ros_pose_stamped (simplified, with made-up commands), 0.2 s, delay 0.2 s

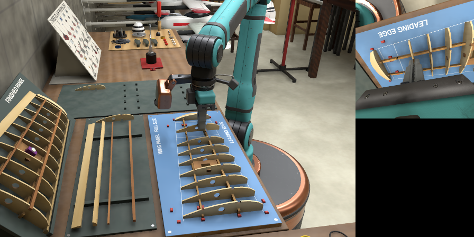R 305 334 42, 0 0 -100, 4 100 0, 2. Camera 536 1162 538, -16 -86 -49, -98 19 0
pose: {position: {x: 0.3053, y: 0.3343, z: 0.0416}, orientation: {x: -0.021, y: -1.000, z: -0.001, w: 0.001}}
gripper: {position: 0.0025}

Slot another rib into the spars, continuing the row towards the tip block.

pose: {position: {x: 0.3047, y: 0.3338, z: 0.0383}, orientation: {x: -0.021, y: -1.000, z: -0.002, w: 0.000}}
gripper: {position: 0.0005}
